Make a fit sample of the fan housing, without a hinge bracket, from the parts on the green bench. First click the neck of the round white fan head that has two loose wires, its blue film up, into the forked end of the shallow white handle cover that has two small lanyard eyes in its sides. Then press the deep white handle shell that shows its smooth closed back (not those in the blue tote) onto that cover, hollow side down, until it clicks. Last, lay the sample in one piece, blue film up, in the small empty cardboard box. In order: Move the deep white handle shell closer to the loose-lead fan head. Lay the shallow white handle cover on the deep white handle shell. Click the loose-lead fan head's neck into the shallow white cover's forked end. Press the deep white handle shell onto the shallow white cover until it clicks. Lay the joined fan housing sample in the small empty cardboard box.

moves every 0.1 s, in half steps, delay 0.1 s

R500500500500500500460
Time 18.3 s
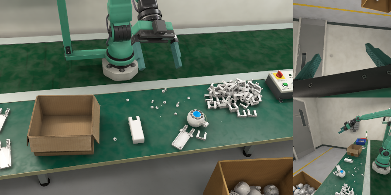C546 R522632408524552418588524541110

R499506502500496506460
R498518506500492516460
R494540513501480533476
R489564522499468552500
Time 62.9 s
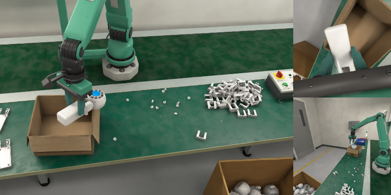C546 R455688415497599490424504565042

R401516543529544488500
R427512532522532490500
R452508522515522495500
R475504510508512497500
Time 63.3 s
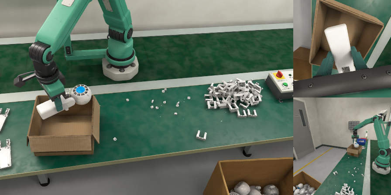C546 R440690422502600505441498580042

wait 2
R500500500
hold
R500502500
R500510500
R500522500
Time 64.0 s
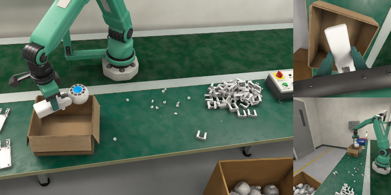C546 R437691423504600508445496583042

R500544500
R500566500
R500588500
R498600499
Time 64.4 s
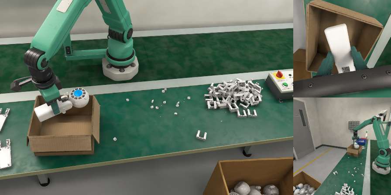C546 R437697423504600508445496583042

R498606499
R498602499
R500588500
R500572500
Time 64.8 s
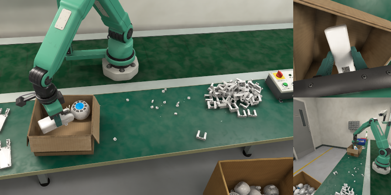C546 R436715423504600508445495583042

R500550500
R500534500
R500518500
R500512500500500500518
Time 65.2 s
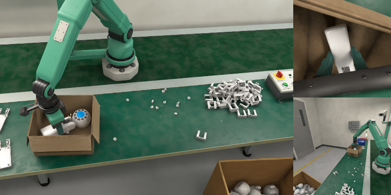C546 R436725423504600508445496583042

hold
hold
hold
hold
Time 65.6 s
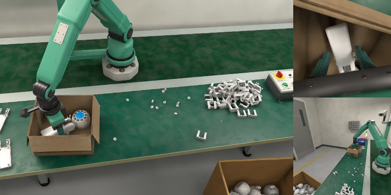C546 R436727423504600508445496583060

hold
R500488500
R500474500
R500446500
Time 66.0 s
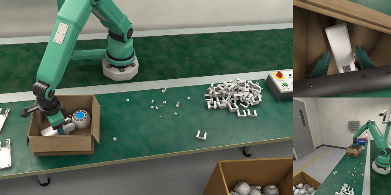C546 R436726423504600508445496583060

R500424500
R502398504499500502500
R505386510496500502500
R513386527490500505500
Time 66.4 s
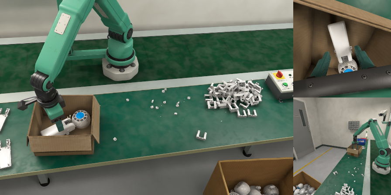C546 R437715423504600508445496583060

R524396545485500508500
R534410567479500511500
R542420579474500514500
R545430588471500515500
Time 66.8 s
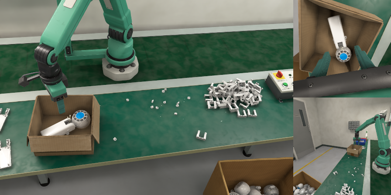C546 R440697430500600500445500583060

R546434591471500515500
R545438588471500515500
R542442582474500514500
R536452569478500513500
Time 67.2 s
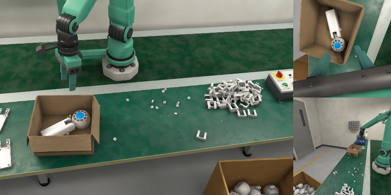C546 R448685445491598482444510583060

R526464549485500508500
R516478530490500505500
hold
hold
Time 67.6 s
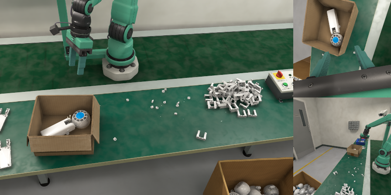C546 R453678454485595471444516581060

hold
hold
hold
hold
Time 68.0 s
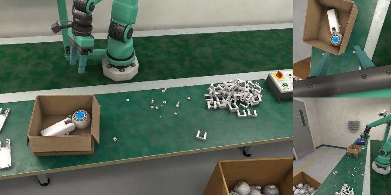C546 R453677455485594471444516581060

hold
hold
hold
hold
